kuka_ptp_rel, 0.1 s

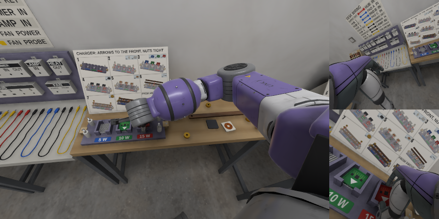R joints 91 41 -93 117 31 -91 107, 476 -131 35, -1 2 -100, 90 -44 -1, 28, tips 15 18 108, 16 77 108, 6 45 63, -10 43 55. L joints 125 116 -46 138 112 -94 27, 239 360 377, 0 0 -100, -100 0 0, 96, tips 15 12 123, 21 -106 124, 4 -106 125, -13 -107 122. Torso joints 442. Base. Head -32 49. Camera 148 -41 503, 56 -35 -75, -53 -85 0

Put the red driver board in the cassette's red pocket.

R: PTP_REL {A1 -0.24, A2 -0.09, A3 -0.11, A4 -0.15, A5 -0.30, A6 0.12, A7 0.11}
R: GRIP(12.7)
L: PTP_REL {A1 0.06, A2 0.09, A3 0.00, A4 -0.01, A5 0.06, A6 -0.01, A7 -0.07}
